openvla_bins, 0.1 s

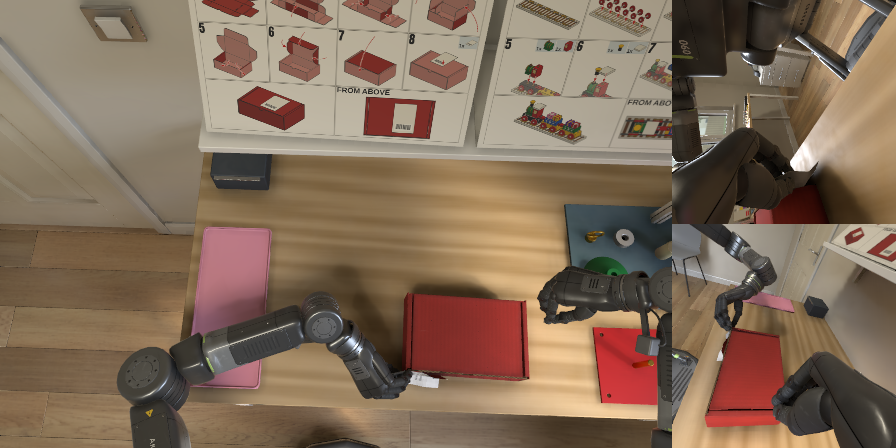R 385 166 989, -14 54 83, -88 -45 14, 0, tips 14 39 124, 21 48 125, 4 49 125, -13 51 122, -28 53 110. L 111 293 1071, 67 16 73, -16 -92 35, 0, tips 15 -42 124, 21 -54 125, 4 -53 125, -13 -50 122, -28 -51 109. Base. Camera 1163, -1 -33 -94

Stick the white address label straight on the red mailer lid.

128 128 128 128 128 128 0 128 128 128 128 128 128 128 128 128 128 128 128 128 128 128 128 128 128 128 128 128 1 128 128 128 128 130 127 128 130 127 128 129 128 128 128 128 128 128 128
